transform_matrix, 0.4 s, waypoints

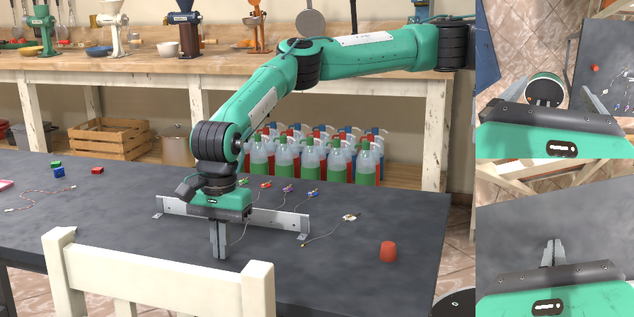R 757 -494 16, 5 0 -100, 12 -99 0, 3. L 622 -32 242, 0 0 -100, 0 -100 0, 110. Camera 1494 23 506, -80 -51 -33, -52 85 -6
right matrix: 0.991 0.125 0.053 0.757 0.125 -0.992 0.003 -0.494 0.053 0.004 -0.999 0.016; gripper: 0.003
left matrix: 1.000 0.002 -0.001 0.622 0.002 -1.000 0.001 -0.032 -0.001 -0.001 -1.000 0.242; gripper: 0.110

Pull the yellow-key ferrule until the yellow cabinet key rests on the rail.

right matrix: 0.991 0.125 0.053 0.757 0.125 -0.992 0.003 -0.495 0.052 0.004 -0.999 0.017; gripper: 0.018
